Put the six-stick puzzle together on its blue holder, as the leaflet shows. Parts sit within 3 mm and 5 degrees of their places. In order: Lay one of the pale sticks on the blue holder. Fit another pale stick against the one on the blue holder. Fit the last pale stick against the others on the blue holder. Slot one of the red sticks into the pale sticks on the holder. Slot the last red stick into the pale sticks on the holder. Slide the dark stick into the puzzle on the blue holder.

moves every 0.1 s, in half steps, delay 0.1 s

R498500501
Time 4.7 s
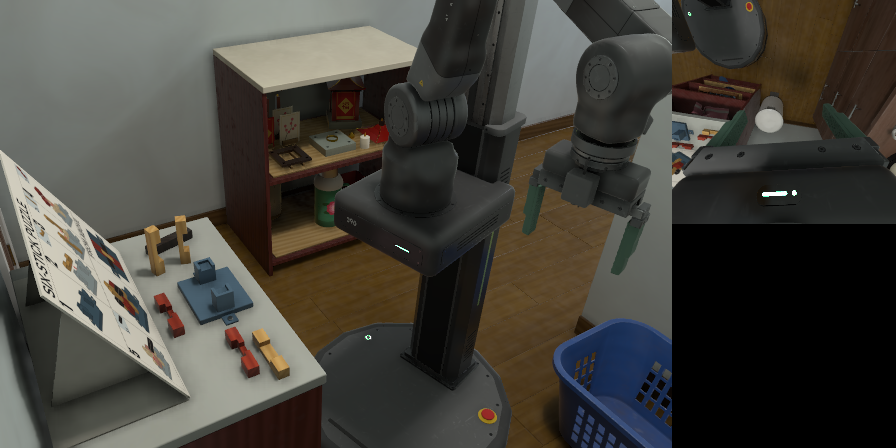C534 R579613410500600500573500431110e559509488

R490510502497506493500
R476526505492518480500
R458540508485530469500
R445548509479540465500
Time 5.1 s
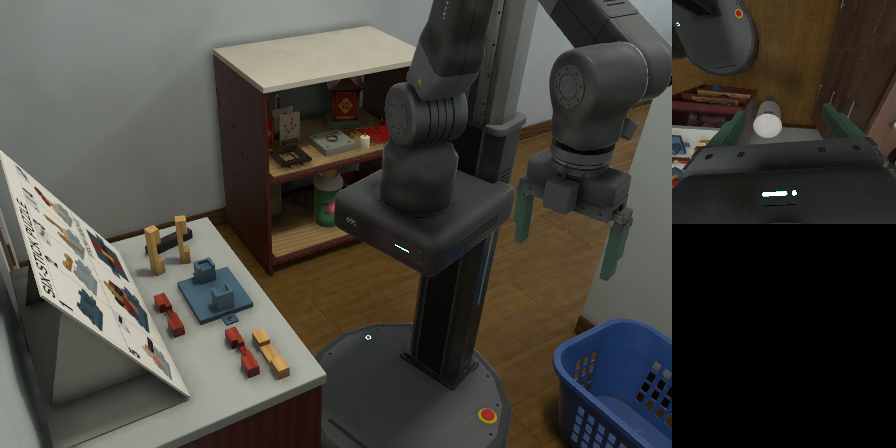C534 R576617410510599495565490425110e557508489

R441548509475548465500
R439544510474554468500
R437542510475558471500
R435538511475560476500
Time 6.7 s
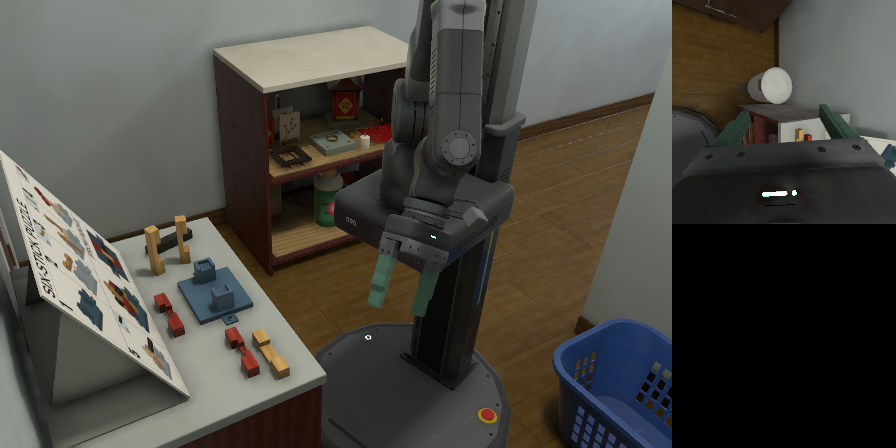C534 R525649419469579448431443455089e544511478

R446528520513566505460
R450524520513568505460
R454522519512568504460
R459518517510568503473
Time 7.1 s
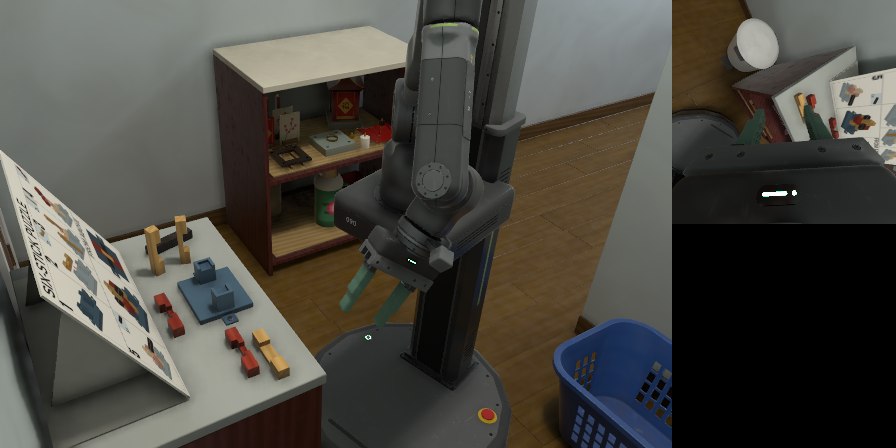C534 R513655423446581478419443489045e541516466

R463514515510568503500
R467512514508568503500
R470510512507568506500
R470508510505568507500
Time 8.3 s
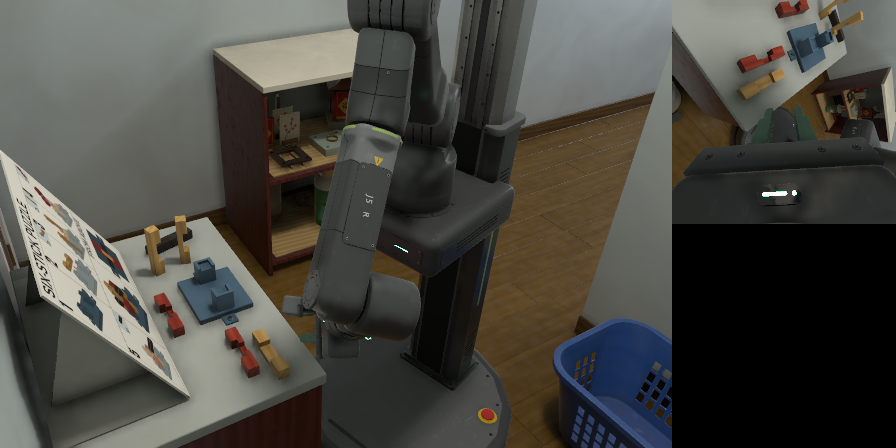C534 R492664427458568560502435576028e520541439

R480514489479548543500
R479512487477548544500
R481512486477548544500
R482514483477546544500
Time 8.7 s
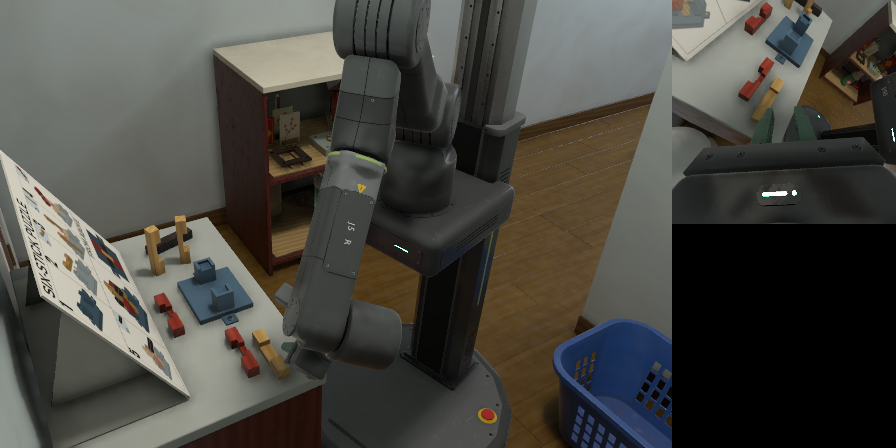C534 R488667424460565565550456575028e516548435

R483514485478544546500
R485514489481540542500
R488512492485534537500
R493510494489524526500
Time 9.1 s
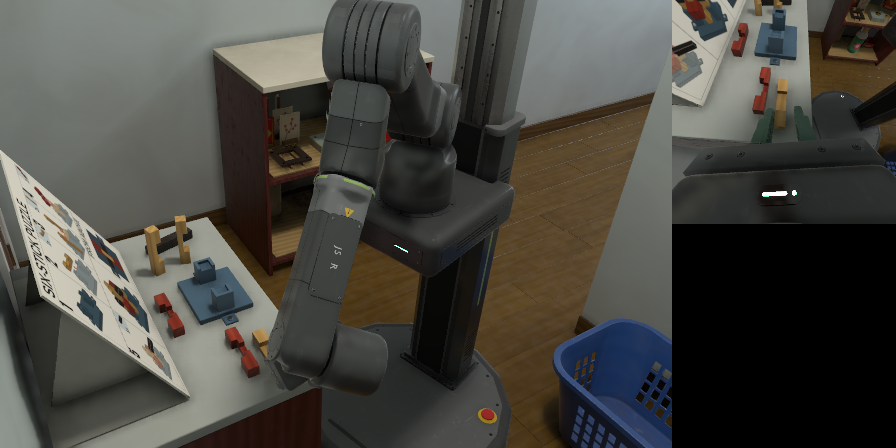C534 R484671421460562568581489557028e513554431

R497504497493514516500
hold
hold
hold
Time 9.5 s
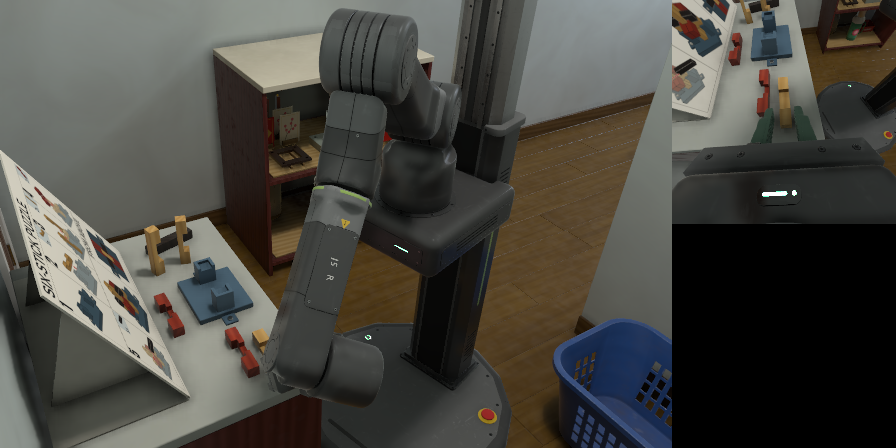C534 R484672420460560569587500550028e512557430

hold
hold
R500498504
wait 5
R497510510
R494522517
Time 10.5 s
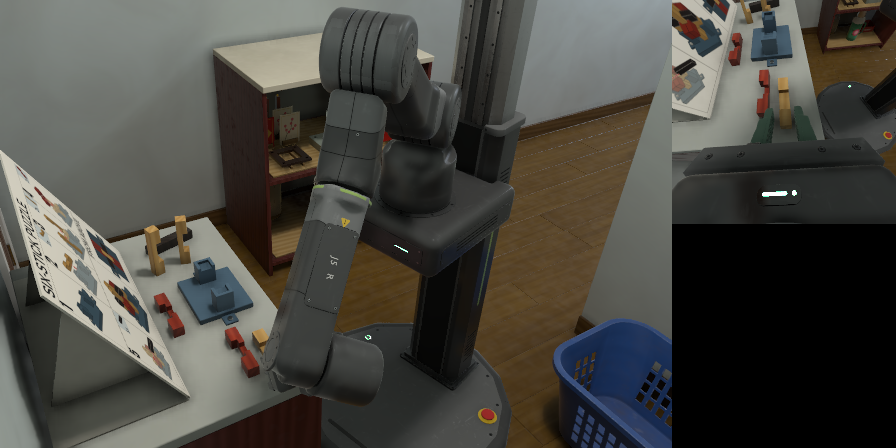C534 R484672420460560569587500550028e512557430

R491528521
R490528519
R492522516
R493516514
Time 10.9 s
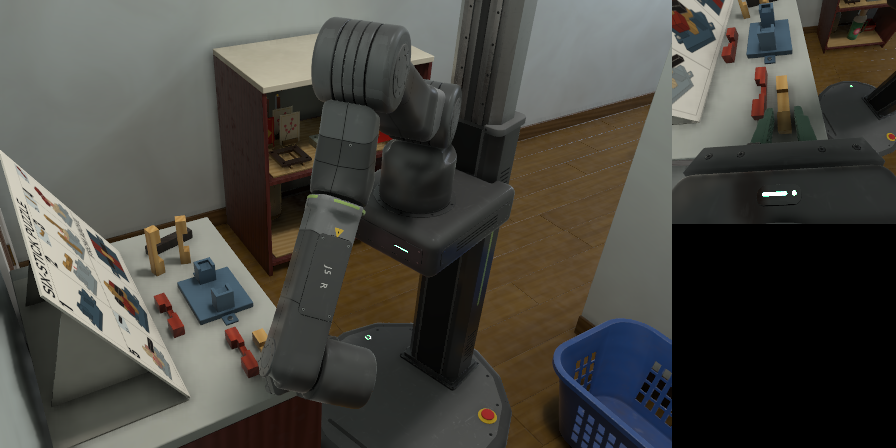C534 R482678424460560569587499550028e510560429

hold
hold
R501498502498500501471
hold
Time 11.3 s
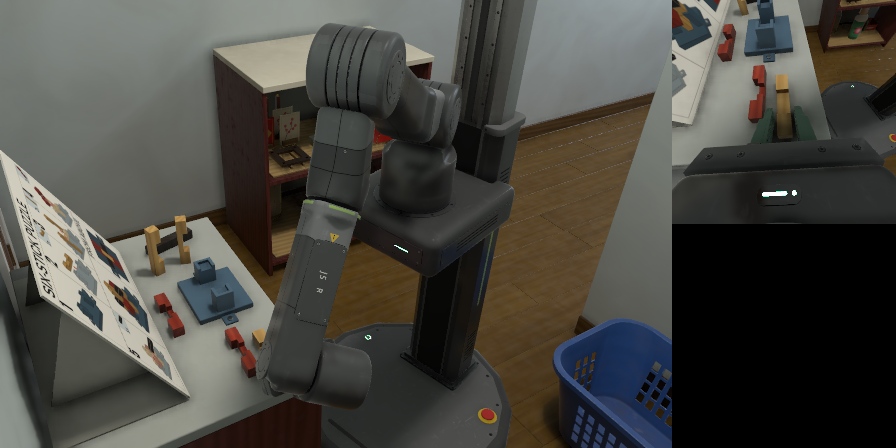C534 R481680425460560569587500550028e509561429

hold
hold
hold
hold
R497474508
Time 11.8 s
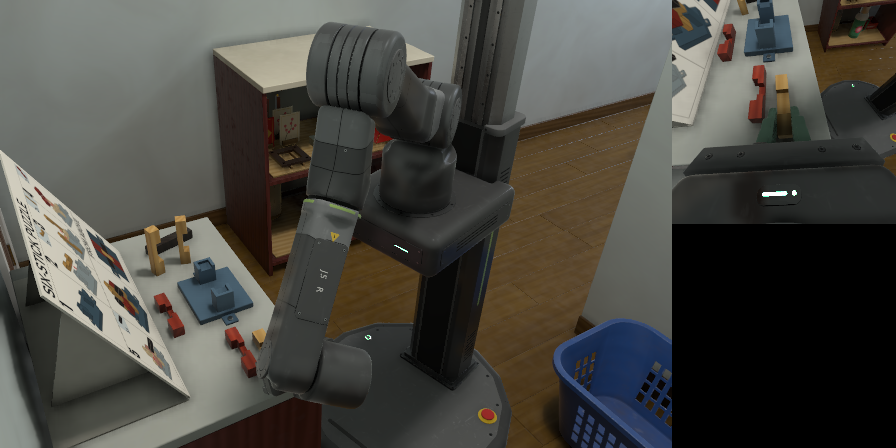C534 R481680425460561569587500550018e509561429

R490448517
R472434537503500501500
R455434559
R441446574503500501500
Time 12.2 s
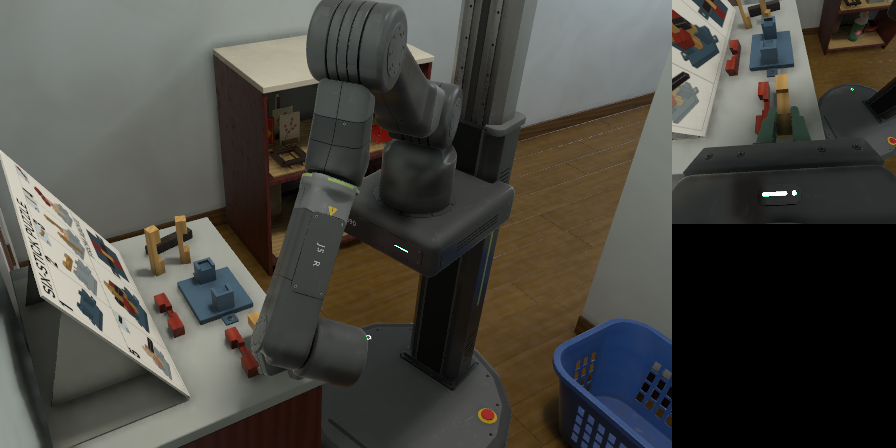C534 R478671429460560569586500550018e508553434

R436462582503500501500
R435484585506500498500
R437500584510500492500
R442510580513500484500
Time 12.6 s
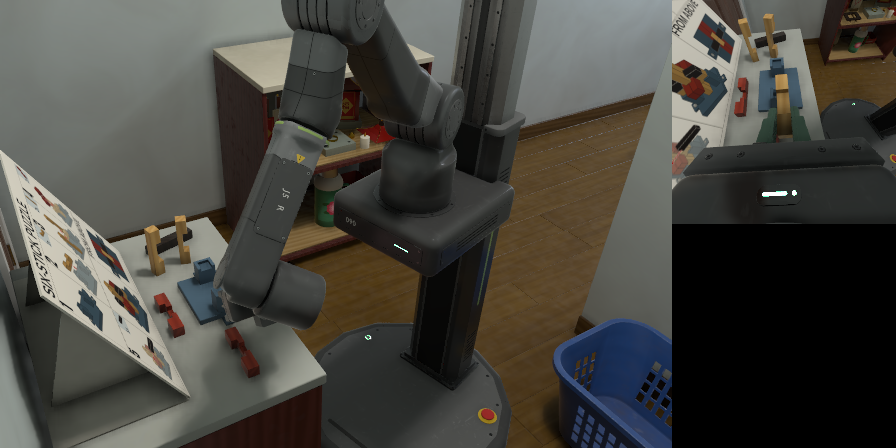C534 R464663447460559571587498550018e500544446

R452514572513500479500
R467512550510500483500
R482506529506500489500
R492502512504500494500
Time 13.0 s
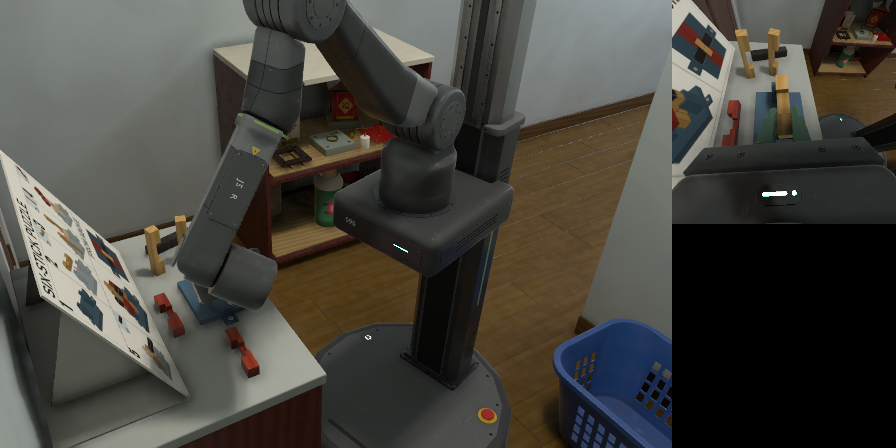C534 R453665462468557576585482549018e489546452

hold
hold
R503498501
hold
hold
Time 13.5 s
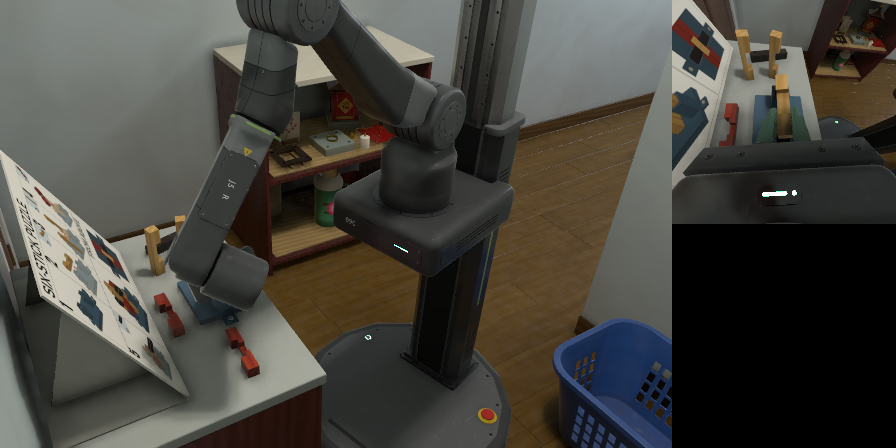C534 R452666463470556577585479549018e487547453

hold
R502498499
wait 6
R503504501
R502510499
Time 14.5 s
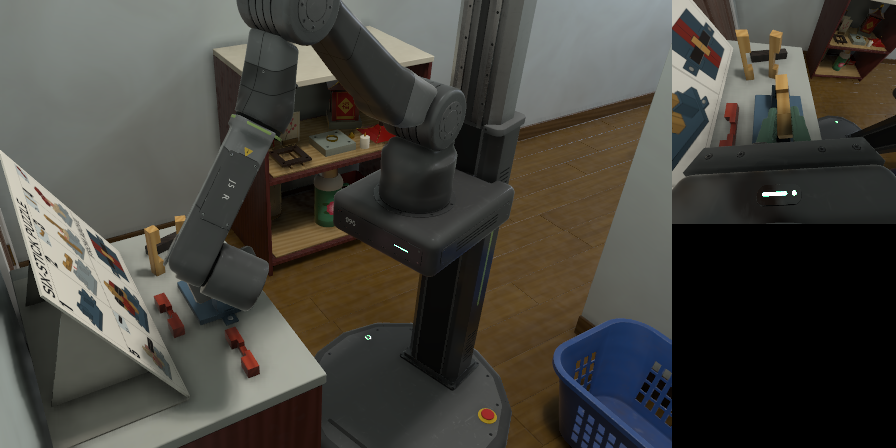C534 R452666463470556577585479549018e487547453

R503510497
R505506496
R504502498495500498500
R500502500492500497500
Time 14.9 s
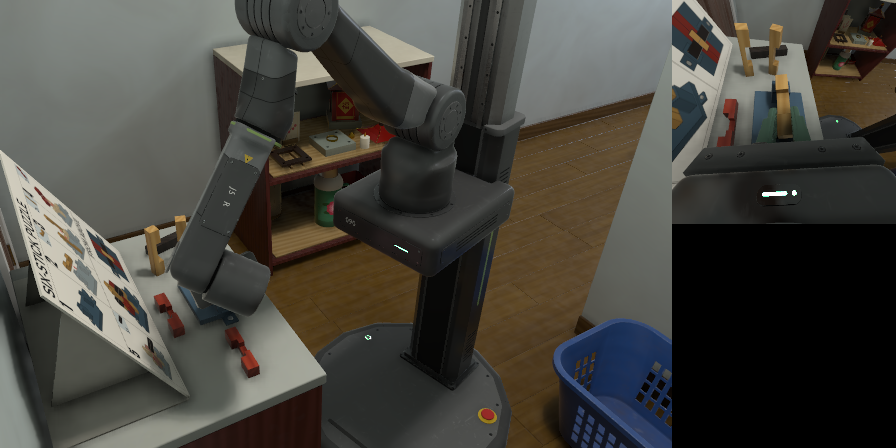C534 R453668462470556577585479549018e487549452

R497500499
R497500499497500499500
R500502500498500501500
R501504502498500505500
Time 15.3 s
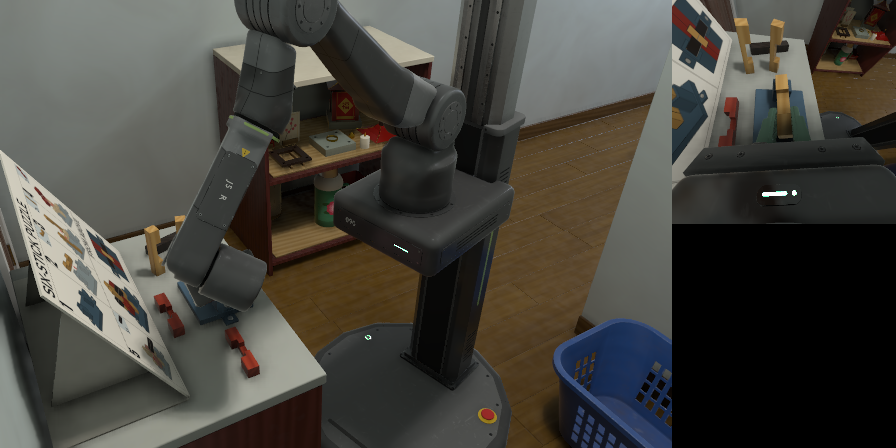C534 R452668462471560575584479549018e487547453

R502506504492500512500
R503504503489500520500
R503502503487500521500
R503502503488500518500
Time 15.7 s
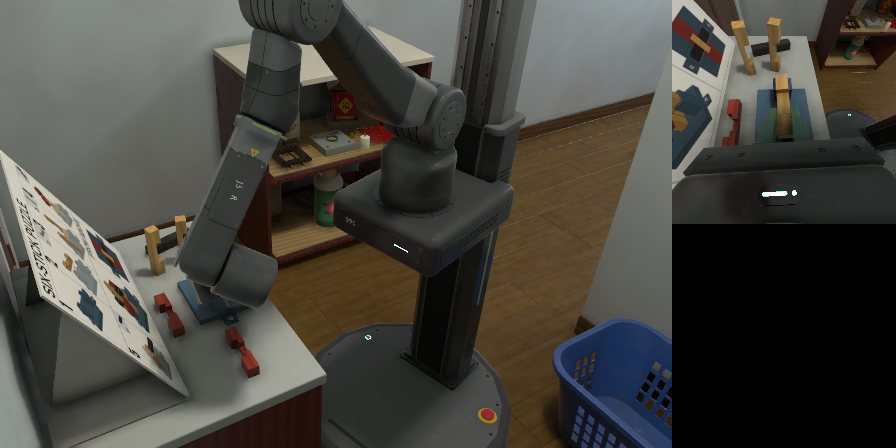C534 R453669462464561571586492550018e488547453

R503502501494500511500
hold
R501500502
hold
hold
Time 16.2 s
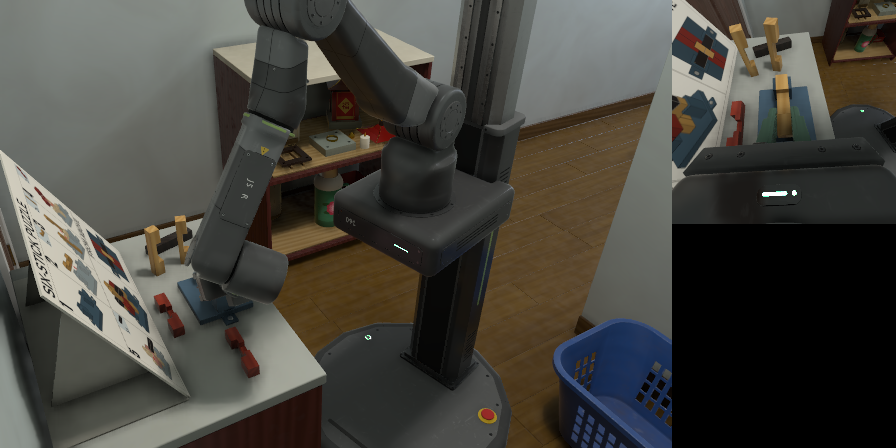C534 R453669462460561568586500551018e490545452

hold
hold
hold
R501500502500500500512
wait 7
R506482493
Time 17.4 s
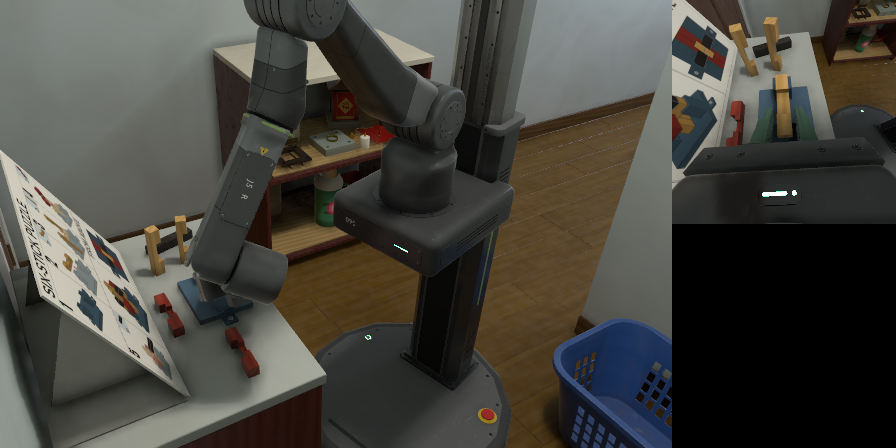C534 R453670462460561569586500551030e489545452

R509462485
R500448500500506500500
R485442521500512500500
R466448544500516500500
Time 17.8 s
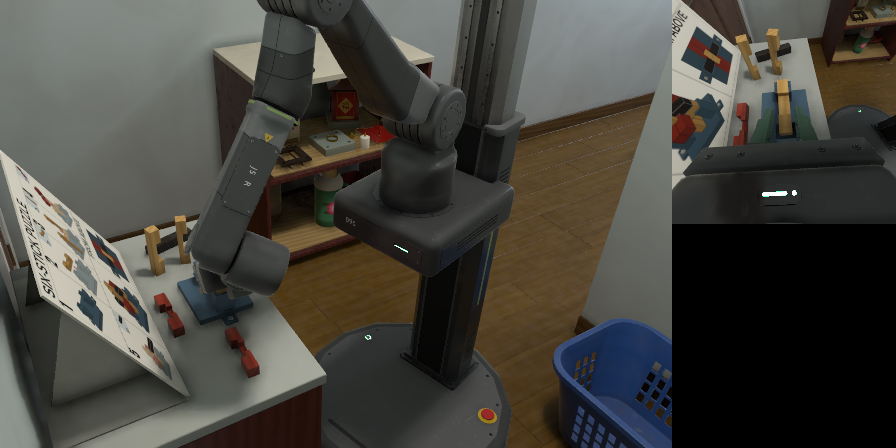C534 R453663461461561569587500549030e492541455

R456460561500520500500
R449478571501522502500
R447490571501520502500
R453498565502518499500
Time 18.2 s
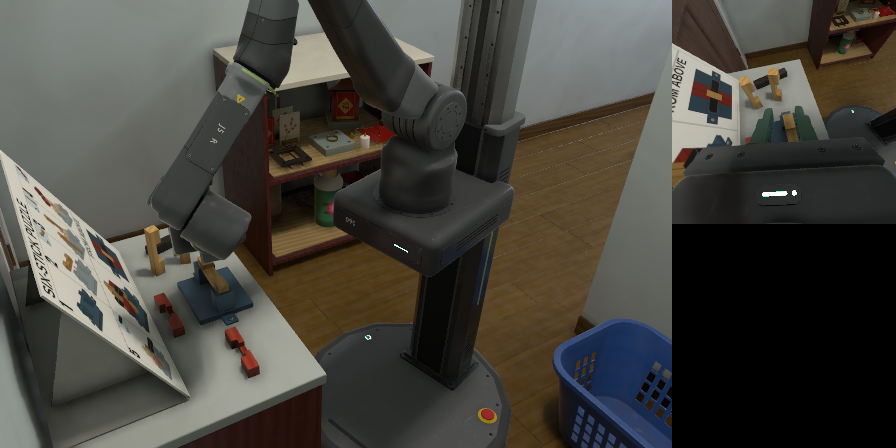C534 R444654473472561574593500536030e487536467

R460498555502514499500
R473500539501510502500
R484498524501506502500
R494498511
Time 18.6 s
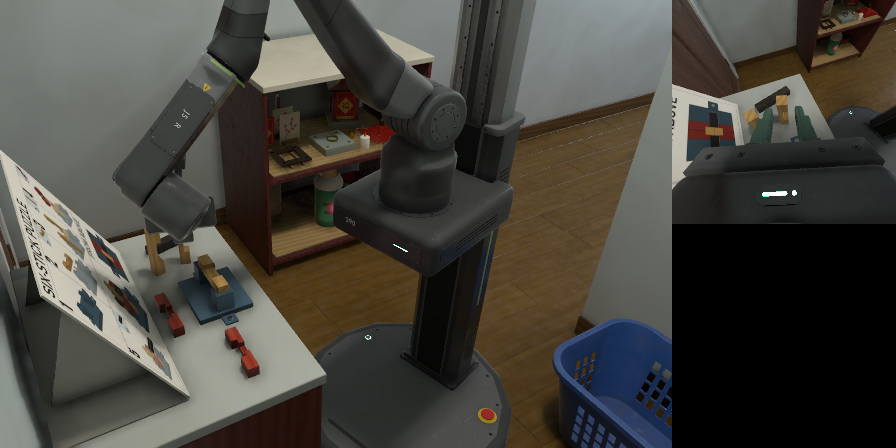C534 R435654485480560577597500525030e480537474

hold
hold
hold
hold
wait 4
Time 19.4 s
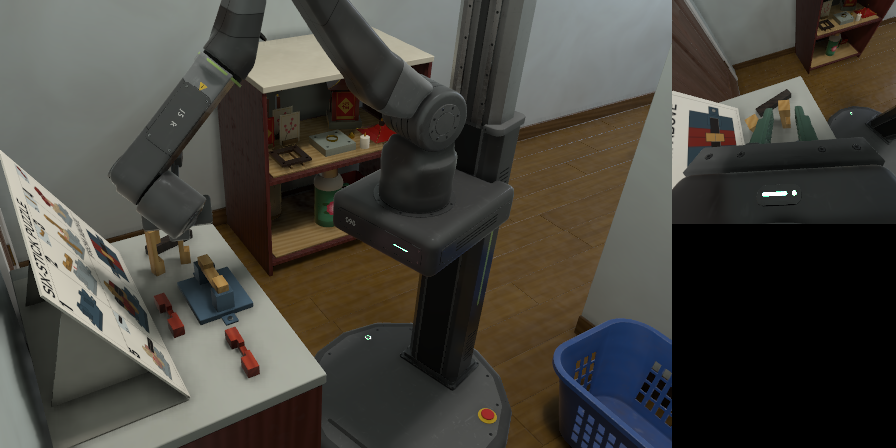C534 R434654486481560578597500524030e479537475

hold
R501510508
R498522516
R495526519
R498526520
R499522518
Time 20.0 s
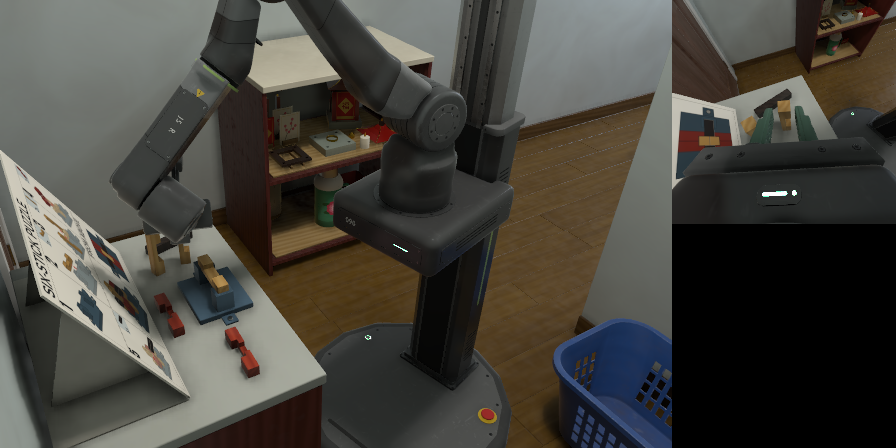C534 R433658489481560578597500524030e477540475

R498514512
R500506506
hold
hold
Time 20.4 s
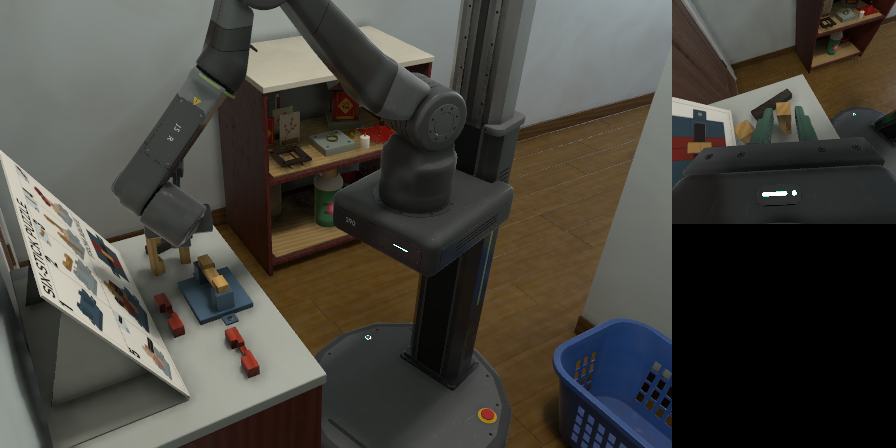C534 R432662492481560578597500524030e474542475

R502498499500500500469
hold
hold
hold
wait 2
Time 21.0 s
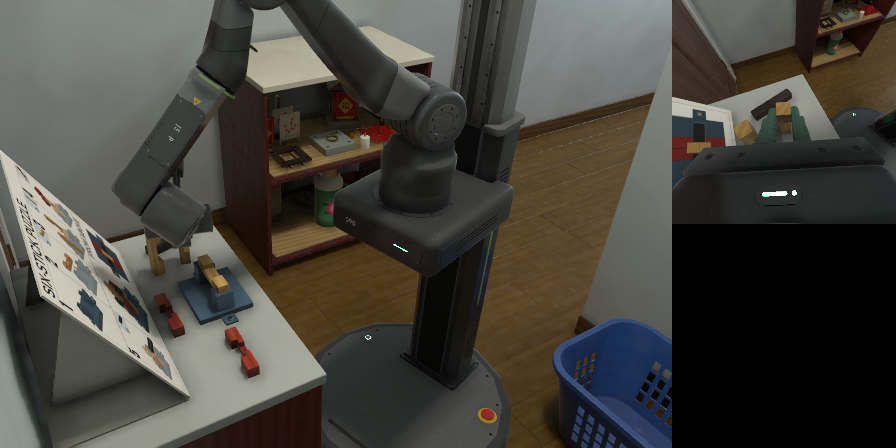C534 R432662492481560578597499524018e474542475

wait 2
R507478501498510501500
R516462502500520500500
R529468501500540500500
R537486500500552500500
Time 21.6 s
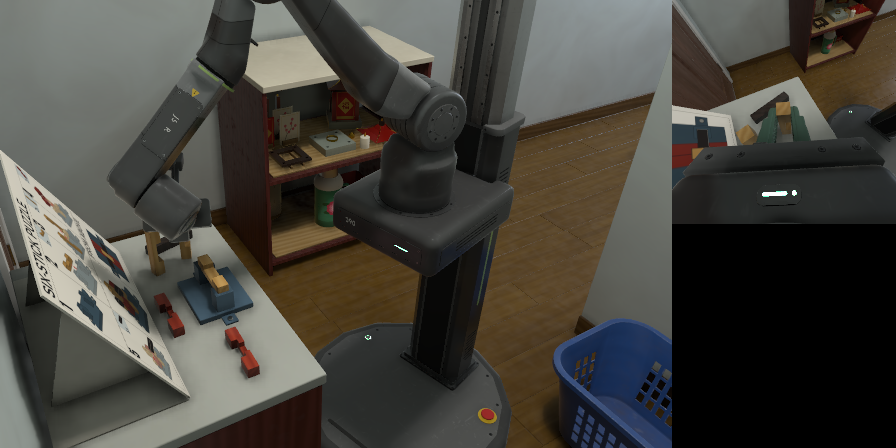C534 R434657492487560579599500517018e475540477

R526494500497516497500
R513498501493470492500
R508496499492444490500
R503498497492434490500
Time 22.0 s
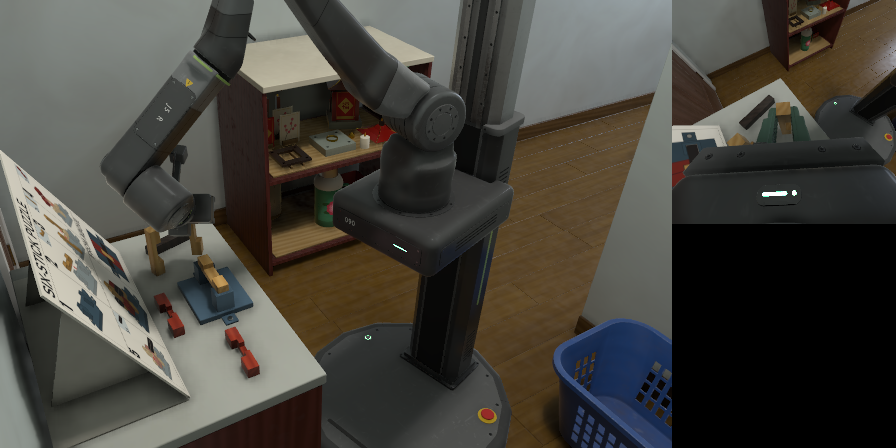C534 R439656492496563578600497507018e476538479

R502498495491430489500
R501498493492432486500
R503498492494432485500
R505498491494432485500
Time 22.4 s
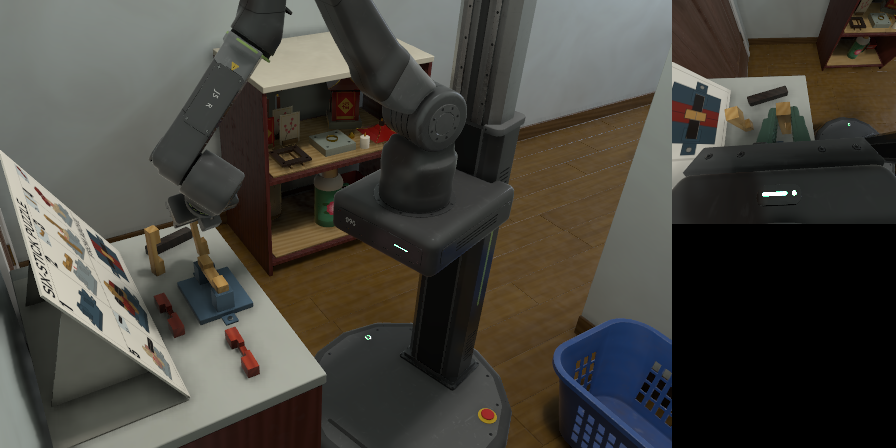C534 R439656491465569563582490556018e487529481

R510498492495432487500
R510498492495432487500
R511498489495432487500
R513498490495434487500
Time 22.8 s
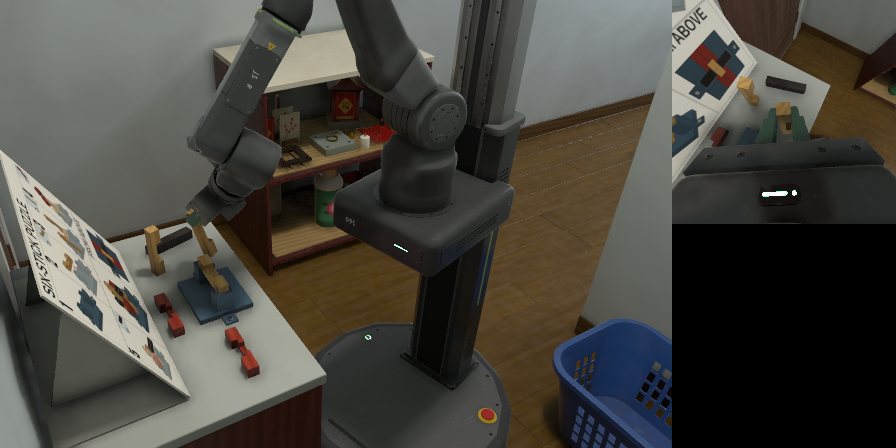C534 R440655489446576536541486590018e495521487

R514498488495432487500
R514498488494432490500
R516498487494432491500
R518498486495432493500
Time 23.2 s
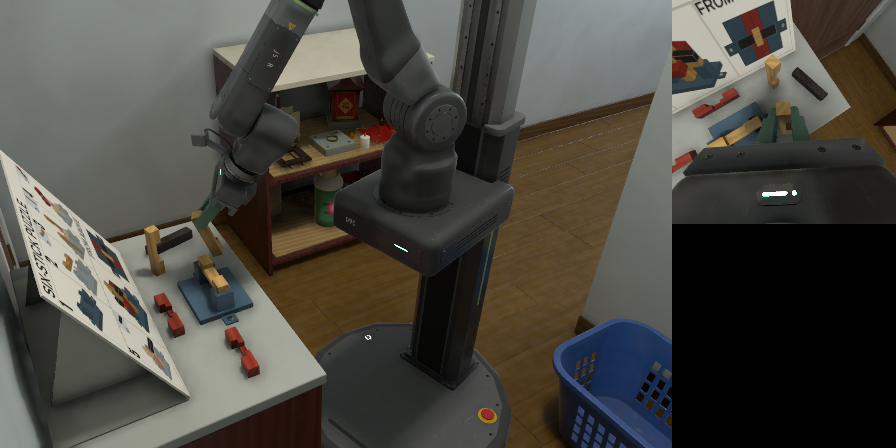C534 R443655486443582503488488599018e500516496

R518496486493430494500
R521498487493430494500
R521498487494432496500
R521498487492432497500
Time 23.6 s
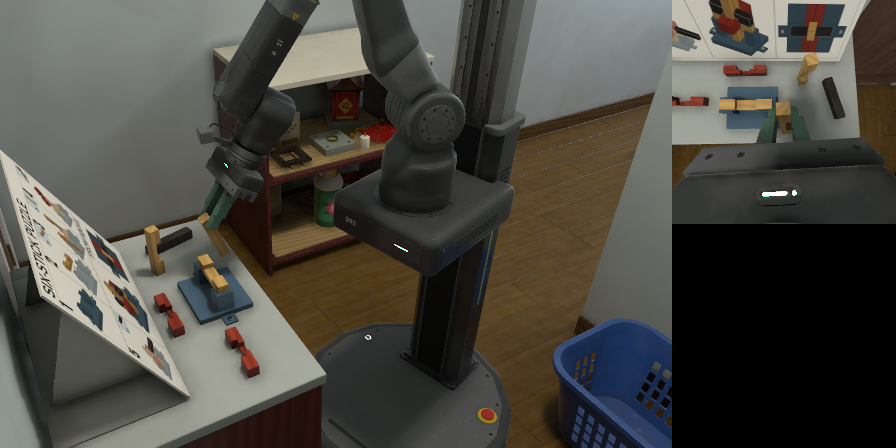C534 R447655483454584471439494579018e500515504

R523498486490432497500
R523498486490430497500
R523498486491430499500
R521498489490432497500
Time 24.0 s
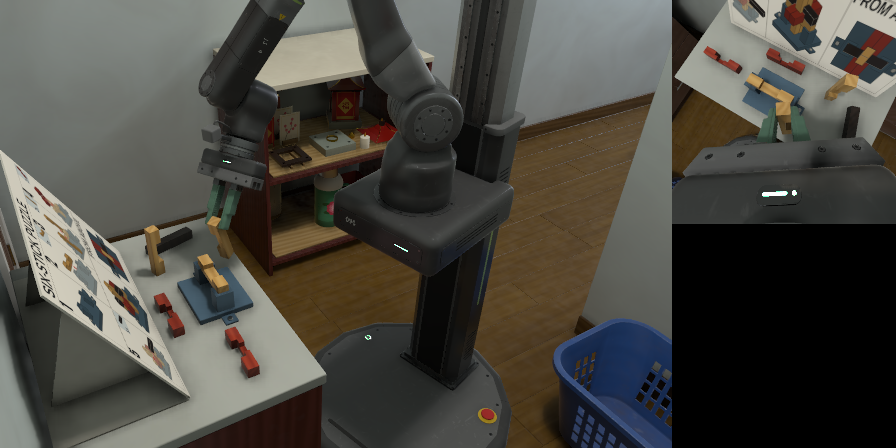C534 R452655481478582447407499536018e494517509

R521498489488432498500
R520498492488432498500
R520498492488432496500
R520498492487432495500
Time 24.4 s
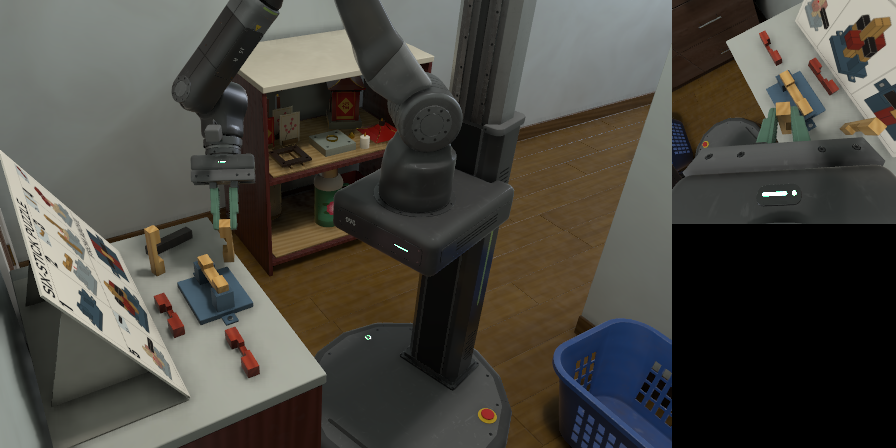C534 R456654479511577438401501484018e486522510

R517498495487432495500
R516498498489432494500
R516498498487432490500
R514498498488436487500
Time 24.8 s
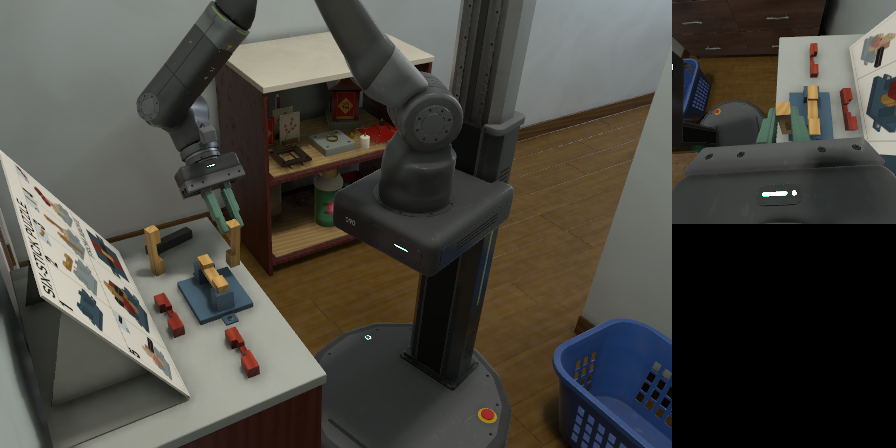C534 R459654478546570446423501436018e476529505

R511500495490450487500
R507502491491470489500
R499506481493512494500
R491508471497552499500
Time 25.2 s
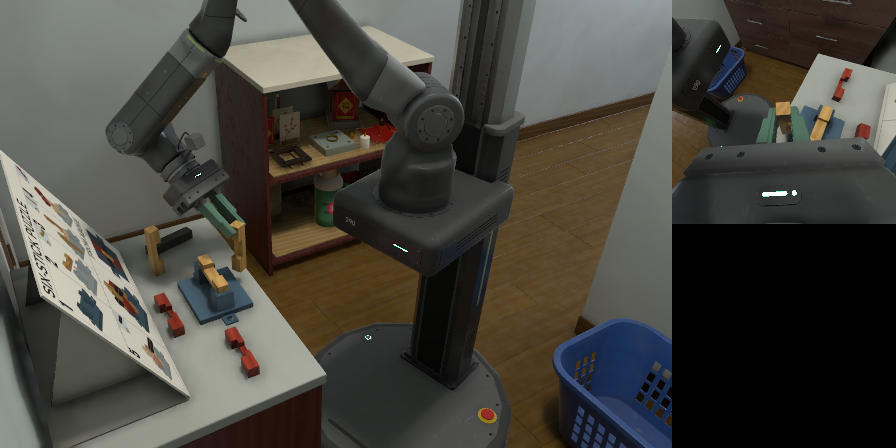C534 R461654477570561463453500412018e469538497

R486508471500564500500
R484508472500560500500
R487506479500544500500
R491504489501528502500
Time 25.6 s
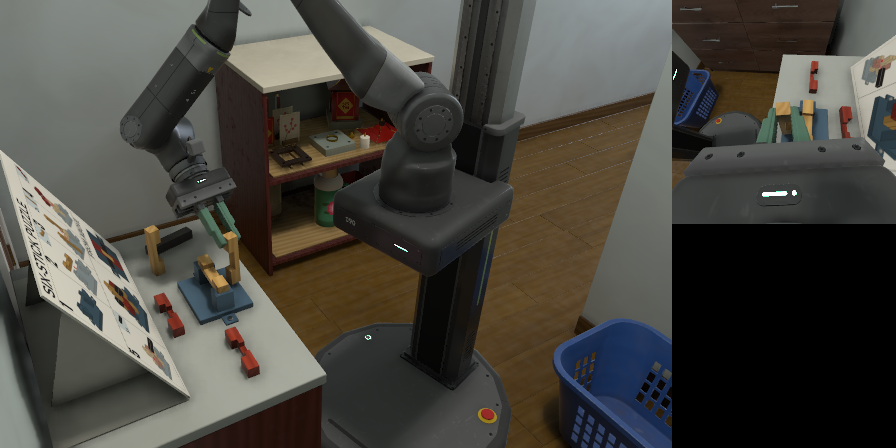C534 R458657470549560437421500438018e469536503

R496500495501514502500
hold
hold
hold
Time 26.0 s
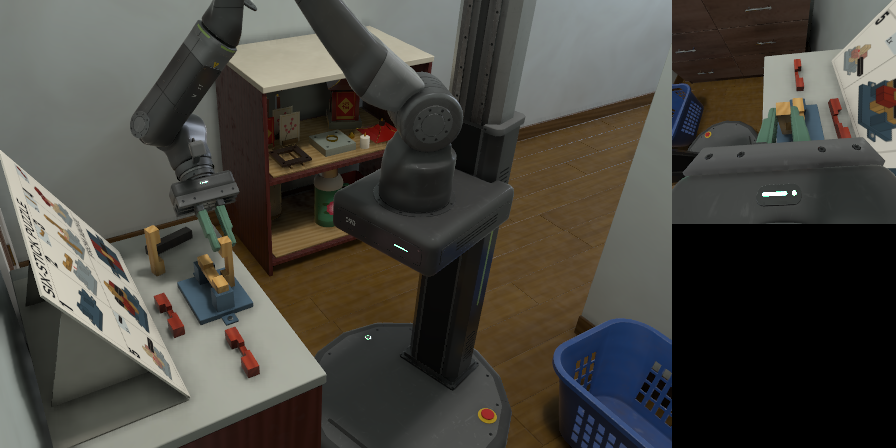C534 R457657469540560431414500449018e470535505

R504500498
hold
R506500498
hold
hold
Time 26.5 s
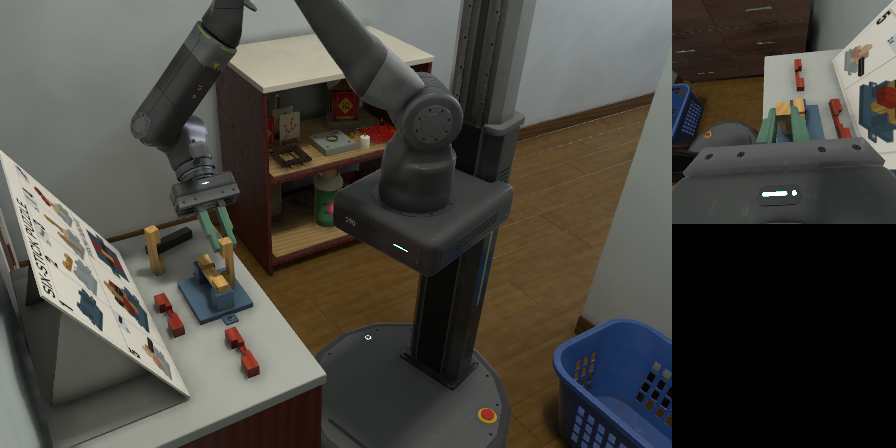C534 R457657468541560431414500449018e470535505

hold
hold
hold
hold
hold
hold
R501498502
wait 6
R499504498
R497508497
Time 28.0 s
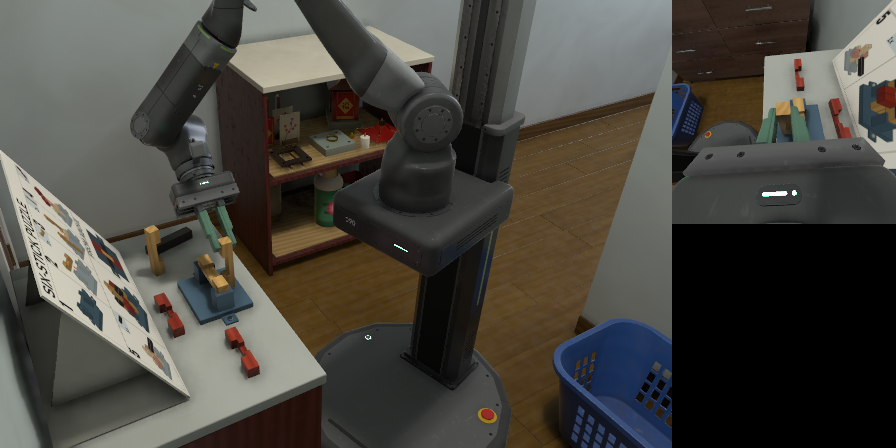C534 R457657469541560431414500449018e470535505

R494506496
R494502496
R493500494500500500500
R491500493
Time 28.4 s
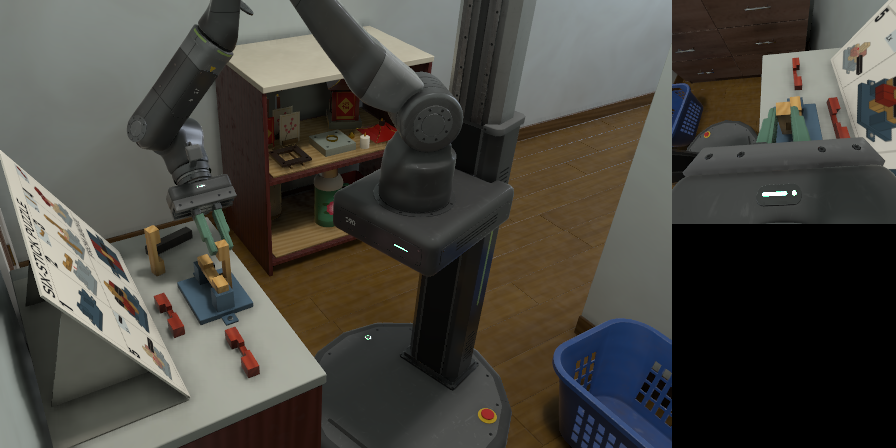C534 R455659468541560431414500449018e468537504

R493500494
R496500495
R497500497
hold
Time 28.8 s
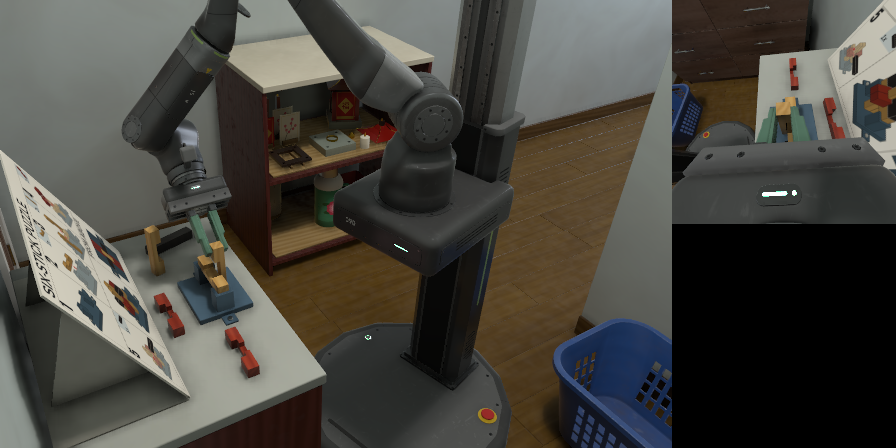C534 R453659467541560431414500449018e468537504

hold
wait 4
R504500498501500502512
hold
hold
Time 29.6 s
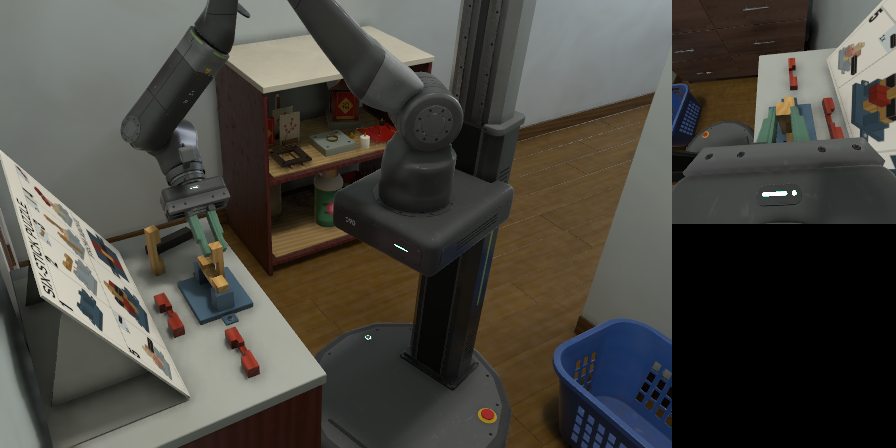C534 R453659467541560431414500449018e468537503

hold
hold
hold
hold
hold
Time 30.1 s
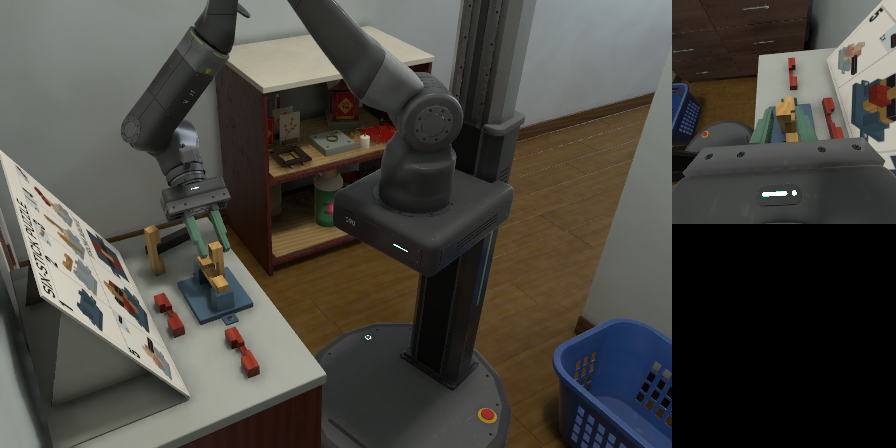C534 R453659466541560431414500449030e468537503

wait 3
R494478511500502500500
R486458523500506500500
R474462526500522500500
R465476521500542500510
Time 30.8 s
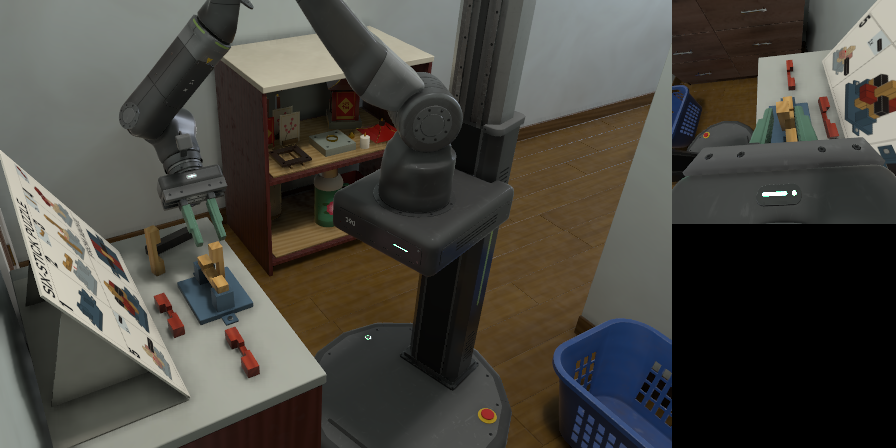C534 R450653470538560430412500453030e470535506

R460486518503552501500
R462494518503556501500
R462498518503556501500
R460498518503556501500
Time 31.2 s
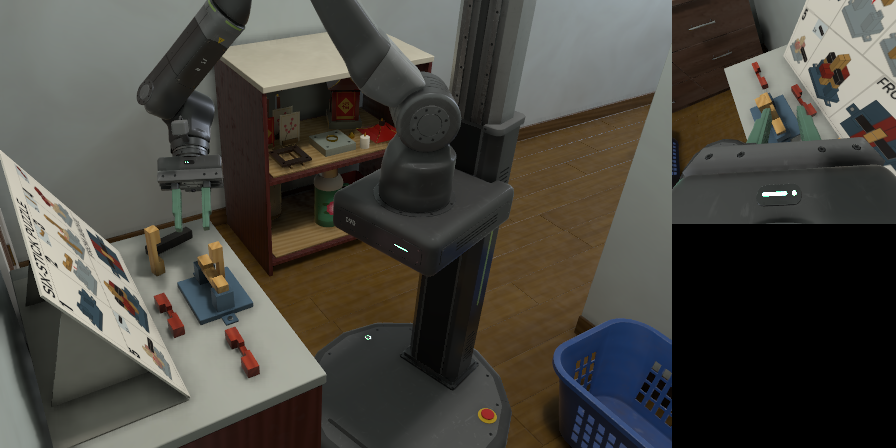C534 R441651474507561421400500491040e475530513

R459498521503556501500
R461498520504556498500
R462498522504556498500
R462500524502554499500
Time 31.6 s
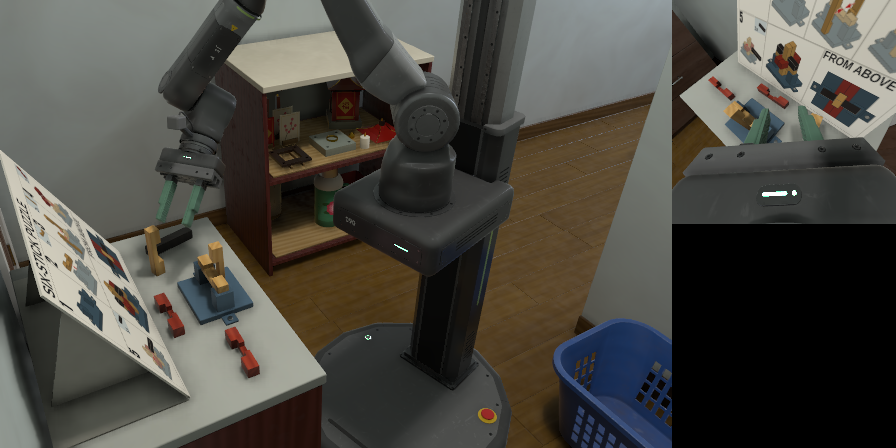C534 R432651478474563427406501534040e480526517

R464500523503552501500
R469500519502548499500
R480498515502534499500
R487498510502520499500
